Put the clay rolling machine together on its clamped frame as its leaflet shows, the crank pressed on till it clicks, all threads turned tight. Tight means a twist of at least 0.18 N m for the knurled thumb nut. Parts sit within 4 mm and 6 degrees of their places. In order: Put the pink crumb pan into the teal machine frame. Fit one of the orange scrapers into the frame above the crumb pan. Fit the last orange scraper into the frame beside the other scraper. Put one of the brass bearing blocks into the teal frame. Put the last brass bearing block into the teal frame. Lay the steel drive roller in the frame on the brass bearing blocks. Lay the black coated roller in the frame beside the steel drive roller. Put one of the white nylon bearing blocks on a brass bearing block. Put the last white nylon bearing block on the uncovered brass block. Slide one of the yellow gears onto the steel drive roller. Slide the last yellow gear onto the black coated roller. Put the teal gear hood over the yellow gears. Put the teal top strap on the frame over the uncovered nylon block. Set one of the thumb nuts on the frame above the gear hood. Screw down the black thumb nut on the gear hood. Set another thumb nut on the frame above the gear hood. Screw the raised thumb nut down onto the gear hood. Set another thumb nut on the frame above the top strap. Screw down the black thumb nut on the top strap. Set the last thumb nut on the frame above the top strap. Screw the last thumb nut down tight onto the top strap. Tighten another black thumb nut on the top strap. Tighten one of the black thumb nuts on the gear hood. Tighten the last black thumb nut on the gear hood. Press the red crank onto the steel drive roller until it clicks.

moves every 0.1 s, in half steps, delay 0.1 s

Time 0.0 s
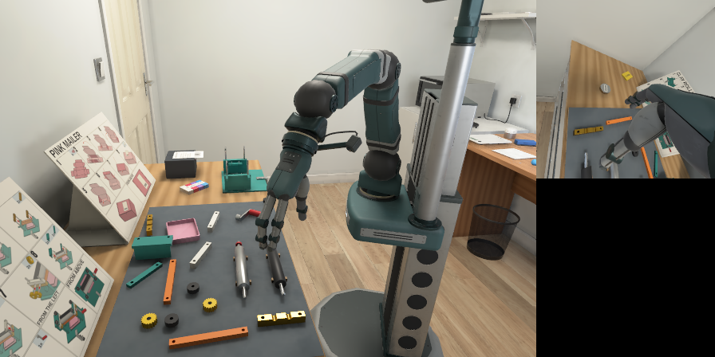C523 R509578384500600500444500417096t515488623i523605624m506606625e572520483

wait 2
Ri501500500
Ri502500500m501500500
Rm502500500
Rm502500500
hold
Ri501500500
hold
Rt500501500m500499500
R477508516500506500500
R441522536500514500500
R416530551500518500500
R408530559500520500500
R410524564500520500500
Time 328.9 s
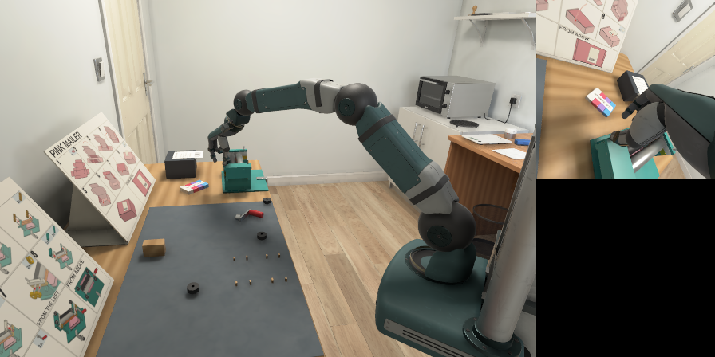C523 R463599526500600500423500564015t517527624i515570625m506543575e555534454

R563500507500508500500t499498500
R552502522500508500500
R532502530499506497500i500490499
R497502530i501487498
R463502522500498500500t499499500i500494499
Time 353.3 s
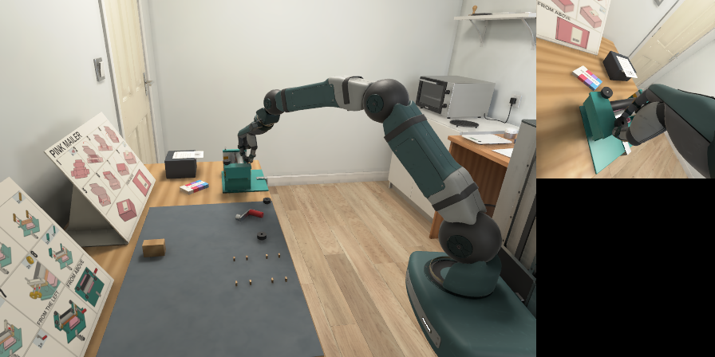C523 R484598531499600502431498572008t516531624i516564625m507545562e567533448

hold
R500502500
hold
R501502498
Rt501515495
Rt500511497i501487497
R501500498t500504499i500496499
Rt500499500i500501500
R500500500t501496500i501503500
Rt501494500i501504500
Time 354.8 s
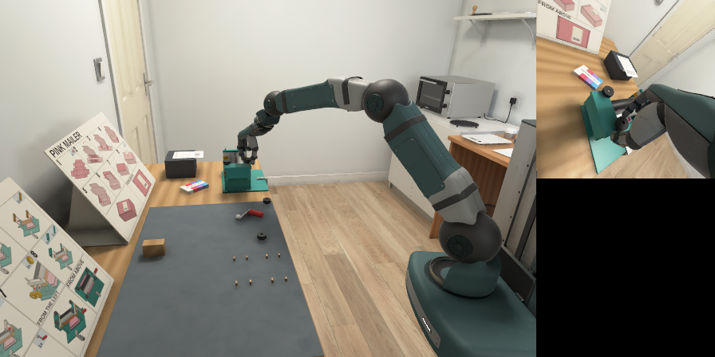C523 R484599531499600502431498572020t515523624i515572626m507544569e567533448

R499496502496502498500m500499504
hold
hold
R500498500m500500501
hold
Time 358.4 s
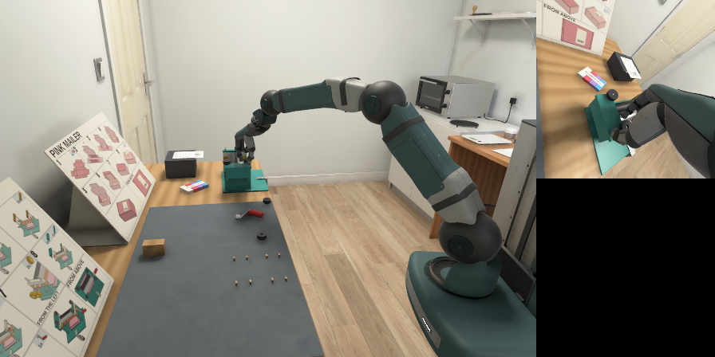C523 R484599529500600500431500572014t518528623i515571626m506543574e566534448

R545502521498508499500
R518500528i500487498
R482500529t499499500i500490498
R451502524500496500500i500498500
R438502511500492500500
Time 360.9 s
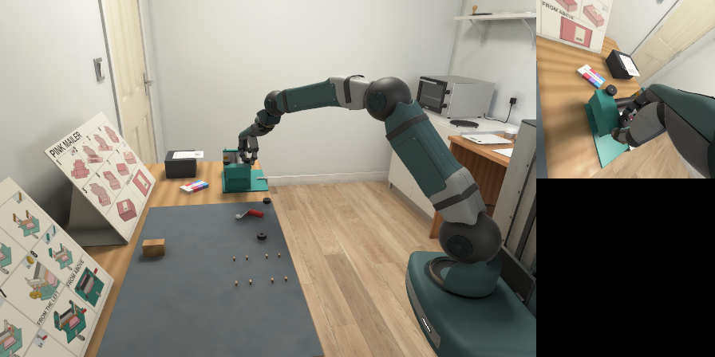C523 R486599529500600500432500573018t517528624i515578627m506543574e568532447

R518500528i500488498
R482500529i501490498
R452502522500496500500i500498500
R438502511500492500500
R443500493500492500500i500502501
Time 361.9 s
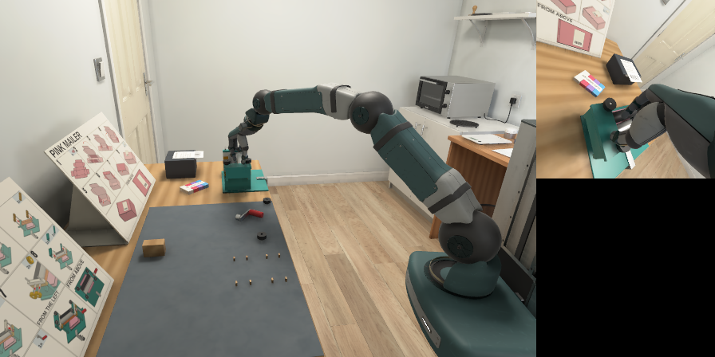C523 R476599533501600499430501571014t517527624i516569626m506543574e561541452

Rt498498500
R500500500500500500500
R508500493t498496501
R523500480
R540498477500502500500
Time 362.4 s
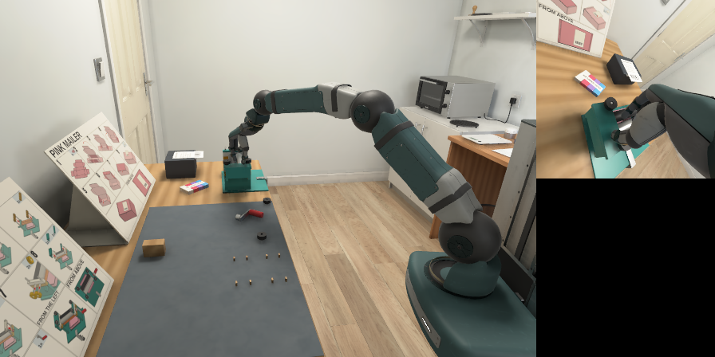C523 R478599531501600500430501571016t516525625i516569626m506543574e563538450

R559498483500506500500
R562498500500508500500
R552500516500508500500
R532502526498506499500i500489499
R500500529i500488498
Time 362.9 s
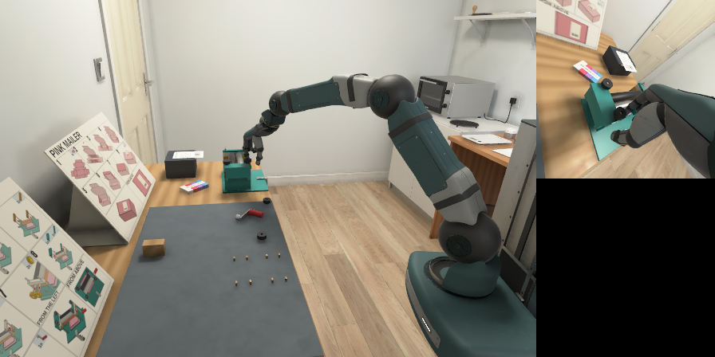C523 R490599531500600500433500575020t515524625i515575626m506543574e570531447

R465500528500498500500i500495499
R442502519500494500500i499500500
R439502502500492500500i500502500
R448500484500492500500
R468502474t507509499
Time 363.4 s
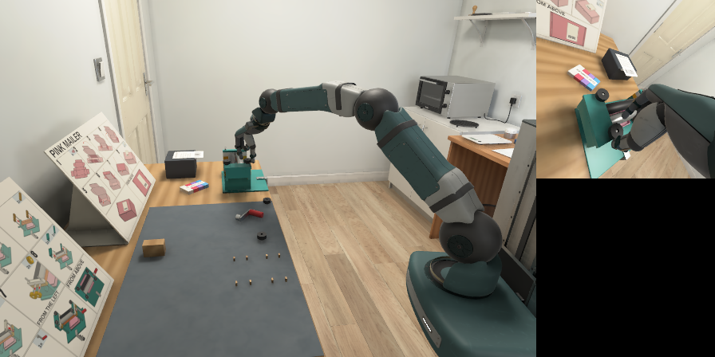C523 R481599535501600499431501572028t508513625i515569625m506543574e564539453

R497502470t509517498
R532500473t505515498
R559498483500504500500t502505499
R563498498500508500500t499499500
R552500516500508500500t498496501
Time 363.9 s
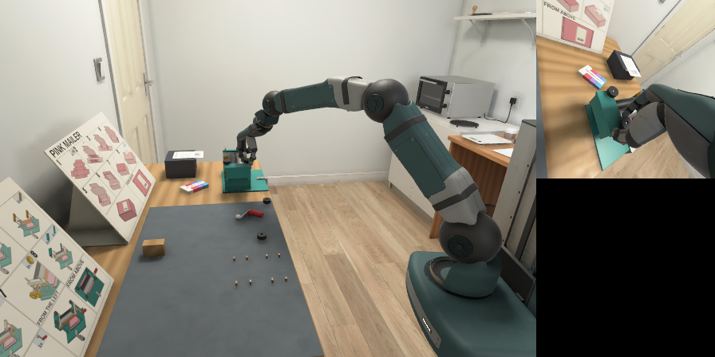C523 R486599529500600500432500573018t517528624i516578626m506543574e569531447

R534502527498506499500i499490499
R500500529i500487499
R466502526500500500500i500495500
R443502518500496500500i500499500
R439500502500492500500
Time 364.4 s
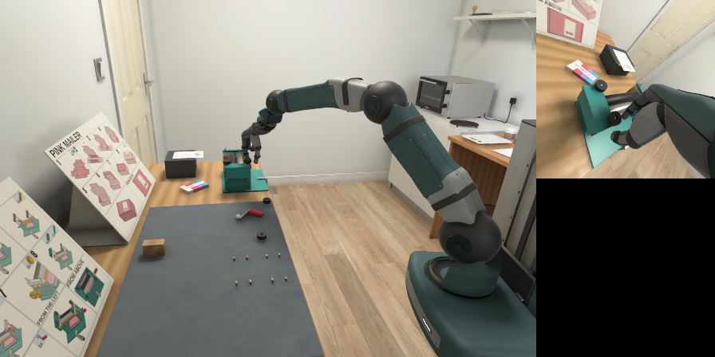C523 R486599535500600499433501575016t515524625i515568625m506543574e567535450

R447500486502492501500i500501500
R468502474502494501500t507510499i500501500
R499502469t508517499
R533500476500502500500t504515498
R559496483500506500500t501505499
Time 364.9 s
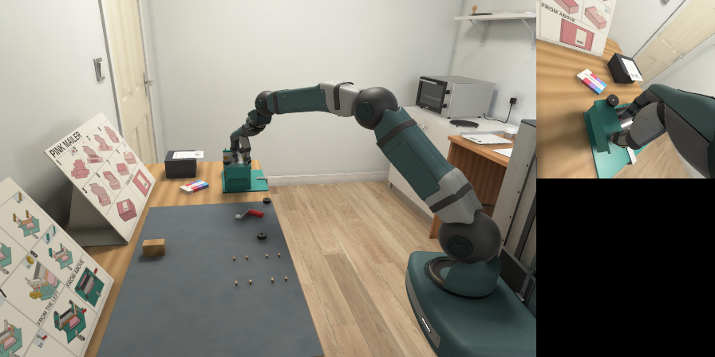C523 R479600530501600499430501571017t516524624i515569625m506543574e563538451

R563498498500508500500t499499500
R553500514500508500500t498496501
R534502527i500490499
R500500529i501488499
R465502528i500495499
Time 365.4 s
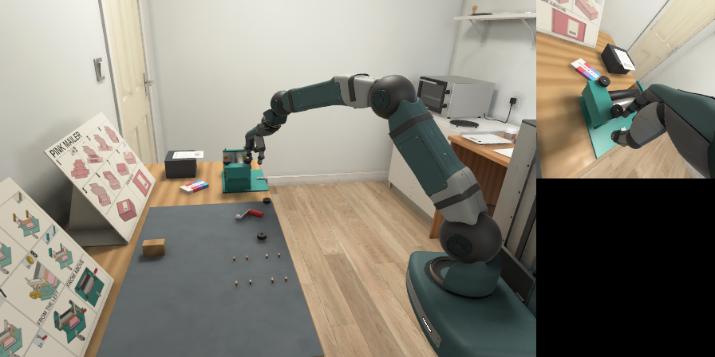C523 R490599532500600500434500575017t515525624i515571625m506543574e570531447

R443504518498496499500i500499500
R439502502500492500500i500501500
R448500484502492501500
R470500475t508509499
R504500473t510516499
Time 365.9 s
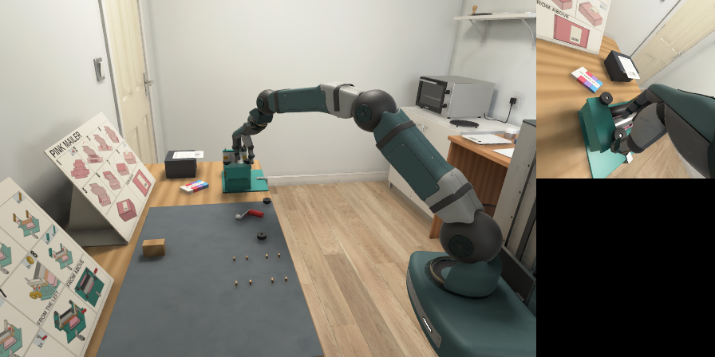C523 R478600533501600499430501571026t512515625i515569625m506543574e562539452

R529500485500502500500t506513498i500502500
R537498502500504500500t502504499
R524500511500504500500t499498500
R511502510t498496501
hold
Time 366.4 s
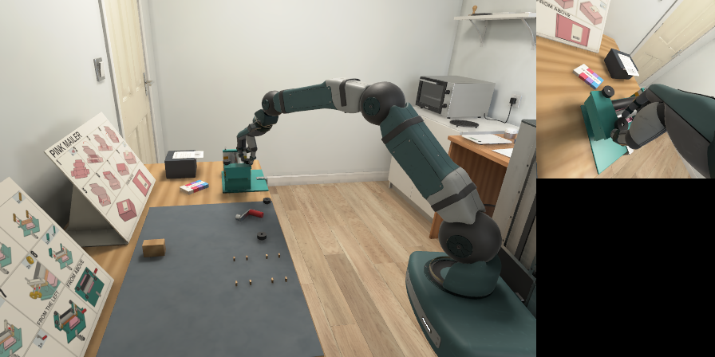C523 R484600532500600500432501573018t516524624i516571625m506543574e566535450

hold
R487498490500498500500t499501500
R482496483500496500500t500508499i500494499m500500499
R512498484500500500500t500501500i499500500m500501500
R548500492500504500500t501509498i501492498m500500499
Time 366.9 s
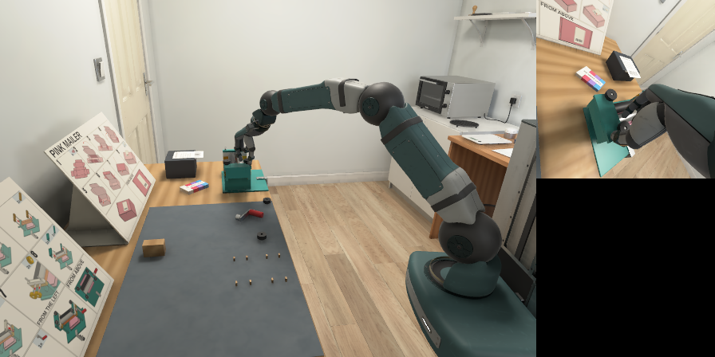C523 R482599530500600500431501572015t516526624i516568625m506543574e565535449

R557498507502508501500t500497501i500501501m500500501
R546500519500508500500
R517500526t499495501i500490499
R482500529
R451502524500496500500i500499500
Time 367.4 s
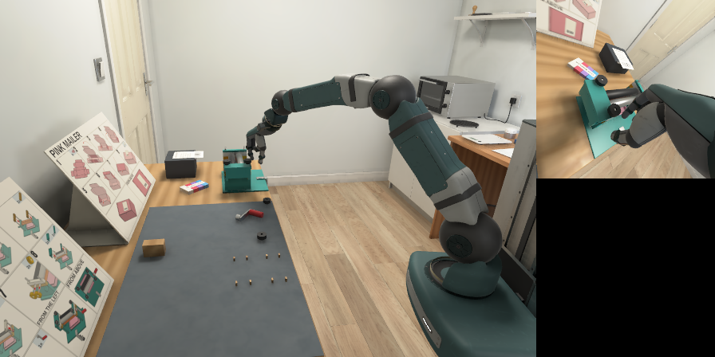C523 R491599534500600500434500575016t515525625i515569625m506543574e570531448

R438500511500494500500i500501500
R442500493500492500500
R457502480500492500500
R483502470t509510499
R513502468t511517499
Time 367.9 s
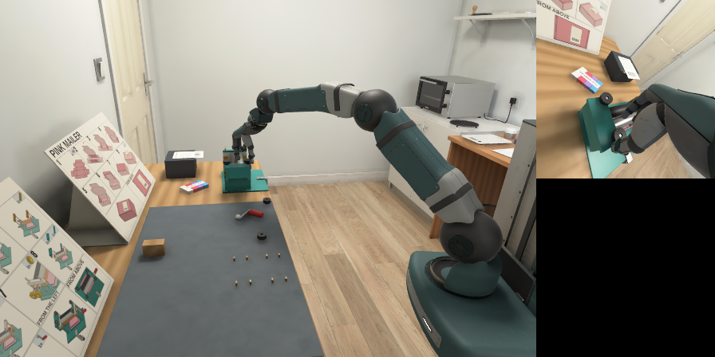C523 R479599533501600500430501571029t509512625i515569625m506543575e563540452

R545500479501504503500t507514498
R564498490499508502500t502504500
R559498506500508500500t499499500
R547502522498508499500t497496501i500493499
R516500527i501488499
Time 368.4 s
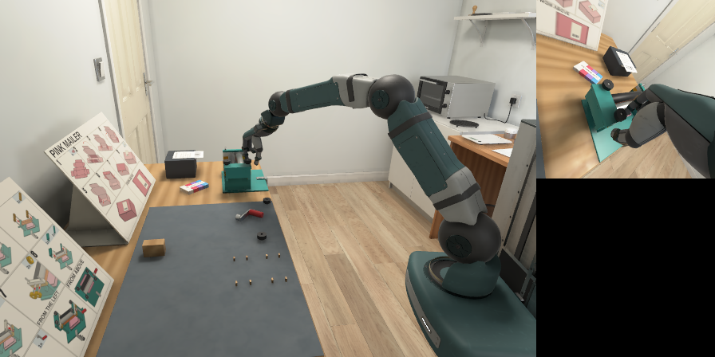C523 R490599531500600500433500575018t517527624i515577626m506543575e570531447

R482500529
R451502524501496498500i500499500
R438502511500492500500
R443500493500492500500
R459500479502494501500
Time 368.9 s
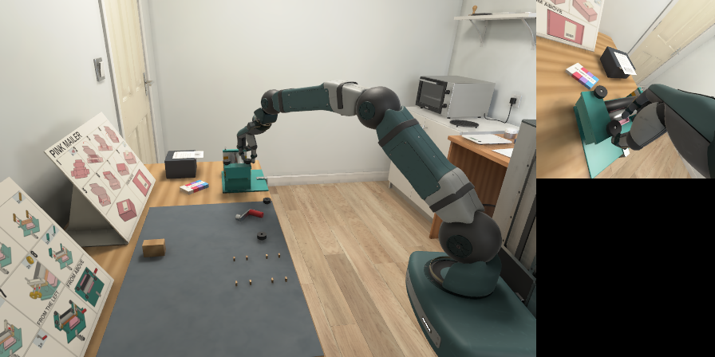C523 R481599535501600499432501573026t507515625i515569625m506543575e563539453

R489502473t509511499
R517500477t511514499i500502500
R532500493500504500500t507512498
R532498508500506500500t503505499
R519502511t499499500
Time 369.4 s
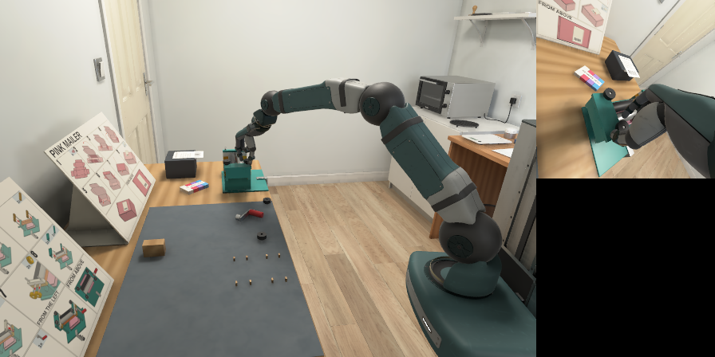C523 R483599531500600500431500573016t518526623i516570625m506543575e566535449

Rt497496501
Rt497496501
hold
hold
R482498487500496500500t500504500i500498500m500500499
R472498474500494500500t501511498i501490498m500500497
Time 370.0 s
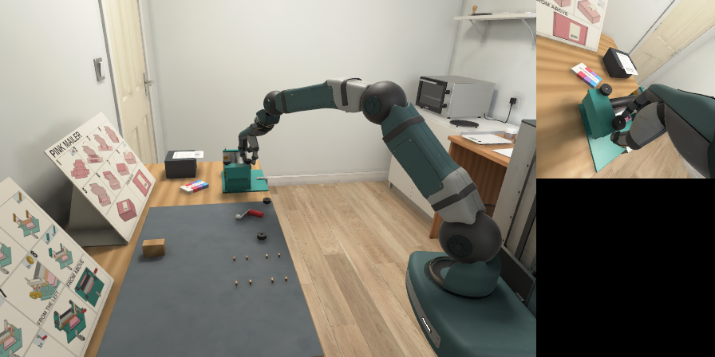C523 R485600532500600500432500573019t515523624i516571625m506543575e566535449

R504498478500498500500t500506499i500496499m500500499
R544498490500504500500t499498500i499501500m500500501
R557498507500508500500t499494501
R549502523498508499500i499495500
R514502526i500487499
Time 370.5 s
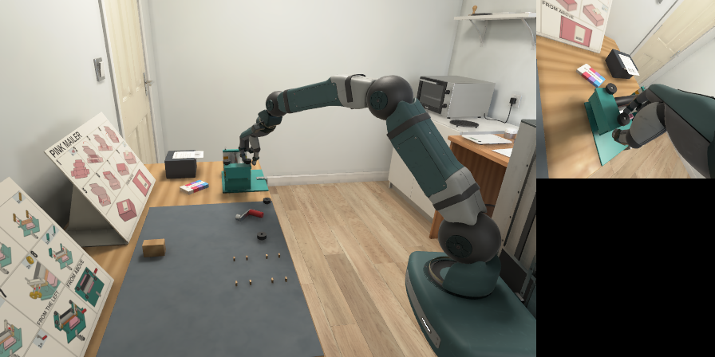C523 R488599529500600501432499573021t515526624i515581626m506543574e569531446

R477500520500500500500i501497499
R465502508500496500500t500498500i500500499
R472500494500496500500i500502500
R485498491
R494500495500498500500
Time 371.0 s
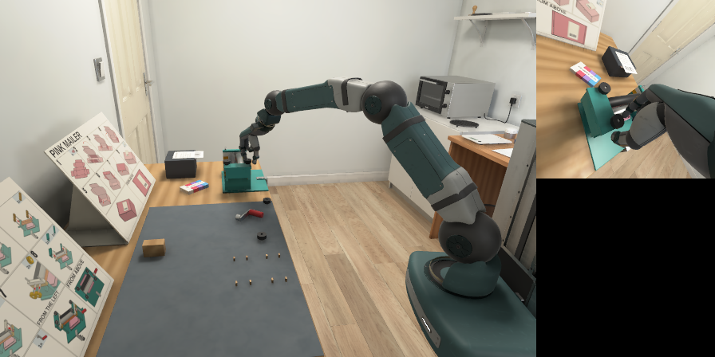C523 R485599532500600500432500573019t515523624i515571625m506543574e567535449

hold
hold
hold
hold
R500476500
R500450500
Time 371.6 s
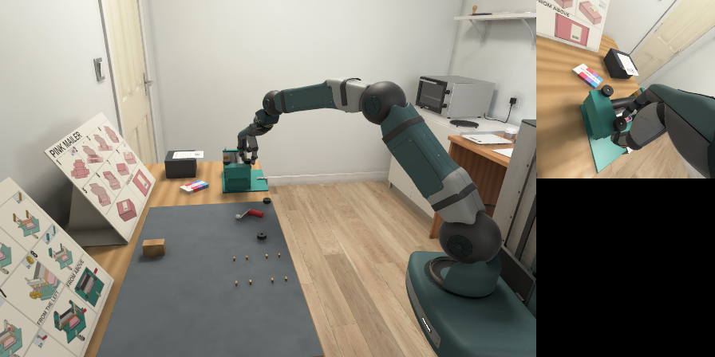C523 R484599532500600500432500573020t515523624i515572625m506543574e566535449

R500438500
R500444500
R500466500
hold
hold
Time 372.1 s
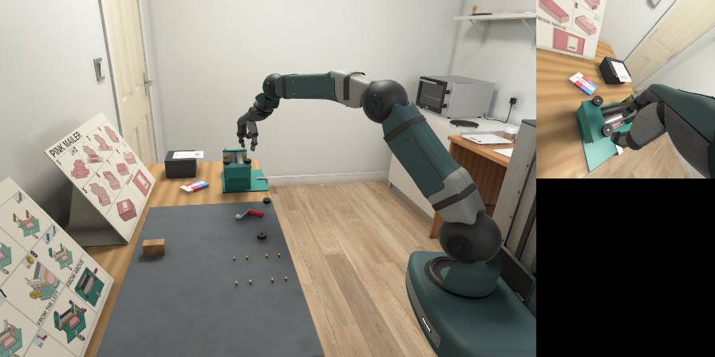C523 R484587532500600500432500573020t515523624i515572625m506543574e567534449

hold
hold
R493500455500494500500t501495500i500505500
R482500410502488501500
R482496388502484501500i500504500
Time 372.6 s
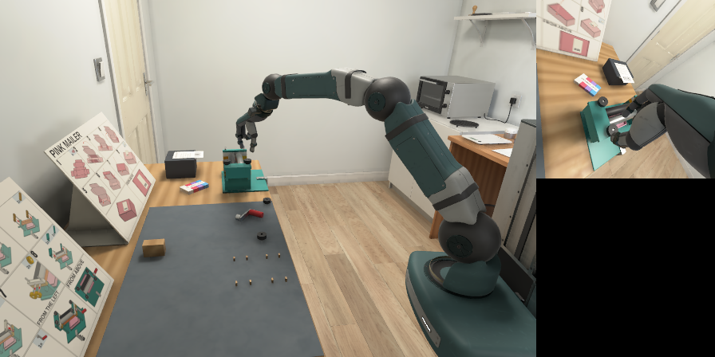C523 R483587526500600500430500571023t515521624i515574625m506543574e568532447

R485500389500484500500
R492500390499486502500t500499500
R497498388499486502500
R506498388500484500500
R510502388500484500500
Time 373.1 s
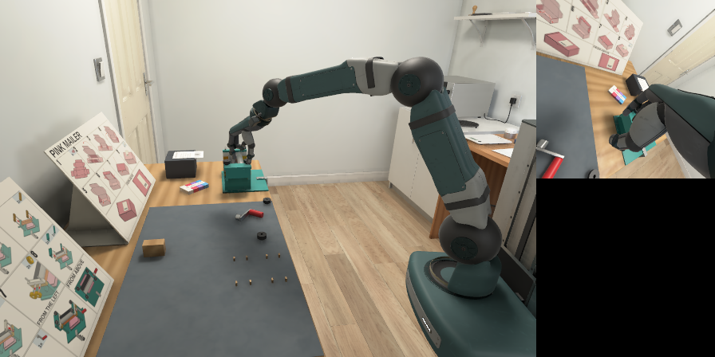C523 R481587497499600501420498560027t515518624i515576625m506543574e575520431

R519502389500486500500
R525506390500486500500
R530522397500486500500
R531540404500486500500
R534558414500488500500
